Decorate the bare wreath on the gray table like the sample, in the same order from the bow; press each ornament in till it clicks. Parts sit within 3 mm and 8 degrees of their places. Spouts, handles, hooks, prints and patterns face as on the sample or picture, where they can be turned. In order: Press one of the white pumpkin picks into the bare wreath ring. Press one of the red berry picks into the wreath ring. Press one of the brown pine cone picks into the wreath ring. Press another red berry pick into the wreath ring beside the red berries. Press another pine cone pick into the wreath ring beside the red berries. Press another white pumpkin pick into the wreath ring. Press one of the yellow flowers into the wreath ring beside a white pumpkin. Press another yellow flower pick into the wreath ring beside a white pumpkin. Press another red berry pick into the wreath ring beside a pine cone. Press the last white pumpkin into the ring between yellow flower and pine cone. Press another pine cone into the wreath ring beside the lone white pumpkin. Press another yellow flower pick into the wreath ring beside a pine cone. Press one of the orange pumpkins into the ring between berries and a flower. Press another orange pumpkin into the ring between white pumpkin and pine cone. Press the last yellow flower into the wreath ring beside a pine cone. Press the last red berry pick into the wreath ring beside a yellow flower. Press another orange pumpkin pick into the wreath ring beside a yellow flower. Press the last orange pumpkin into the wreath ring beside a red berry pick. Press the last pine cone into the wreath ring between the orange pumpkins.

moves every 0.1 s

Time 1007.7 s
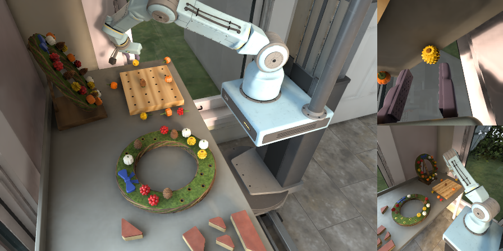C544 R432668544511590542403500526038e482581477

R499507505
hold
hold
hold
hold
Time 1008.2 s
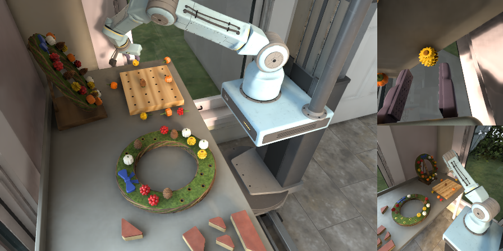C544 R431669544512589543403500526038e481583477

R502508503499500500500
R503516506
R502518508499499500500
R501515507
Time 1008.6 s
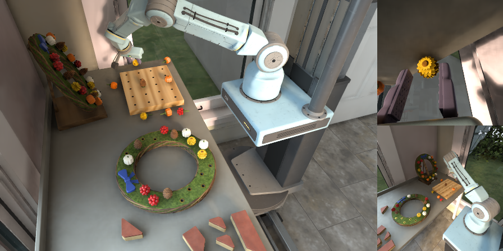C544 R432675547511590542403500525038e480585479

R502512506
R502510504
R502505502
R502501501
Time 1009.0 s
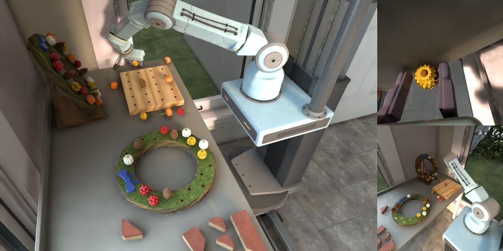C544 R433679548511590542403500525038e479588481

hold
hold
R500500500500500500462
hold
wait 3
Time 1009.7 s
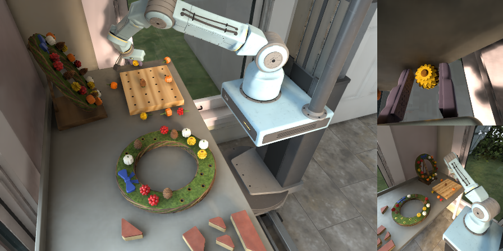C544 R433679548511590542403500525032e479587481

hold
hold
hold
hold
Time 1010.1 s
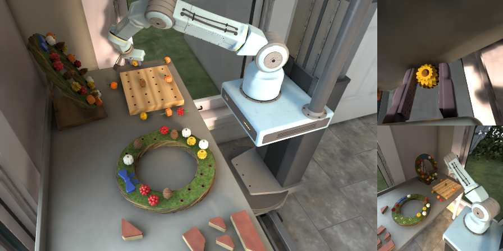C544 R433679548511590542403500525030e479587481

hold
R500496500
R501491498
R502482490
